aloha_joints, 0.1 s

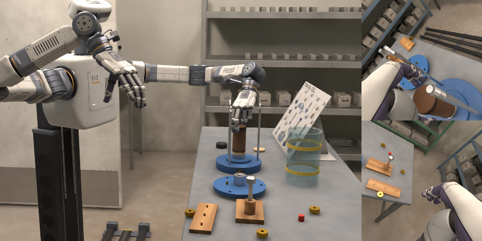R joints 118 76 -84 108 -93 88 -148, 496 -380 346, 0 0 -100, 100 0 0, 96, tips 15 -12 123, 21 106 124, 4 106 125, -13 107 122, -28 104 102. L joints 85 40 -76 68 115 -80 -65, 624 193 162, 3 -2 -100, 1 100 -2, 67, tips 15 -6 124, 24 -87 126, 7 -88 126, -10 -41 61, -22 -40 55. Torso joints 633. Base. Camera 1198 -1391 577, -45 86 -23, 89 46 0
[1.475, 0.694, -1.321, 1.187, 2.013, -1.391, -1.128, 0.70, 0.015, -0.006, 0.124, 0.024, -0.087, 0.126, 0.007, -0.088, 0.126, -0.010, -0.041, 0.061, -0.022, -0.040, 0.055, 2.061, 1.323, -1.474, 1.890, -1.623, 1.532, -2.575, 1.00, 0.015, -0.012, 0.123, 0.021, 0.106, 0.124, 0.004, 0.106, 0.125, -0.013, 0.107, 0.122, -0.028, 0.104, 0.102, 0.633, 0.000, 0.000, 0.000]

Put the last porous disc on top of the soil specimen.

[1.498, 0.695, -1.312, 1.184, 2.018, -1.416, -1.115, 0.70, 0.015, -0.005, 0.124, 0.024, -0.088, 0.126, 0.006, -0.089, 0.126, -0.010, -0.042, 0.064, -0.021, -0.039, 0.057, 2.062, 1.323, -1.474, 1.891, -1.623, 1.532, -2.575, 1.00, 0.015, -0.012, 0.123, 0.021, 0.106, 0.124, 0.004, 0.106, 0.125, -0.013, 0.107, 0.122, -0.028, 0.104, 0.102, 0.633, 0.000, 0.000, 0.000]
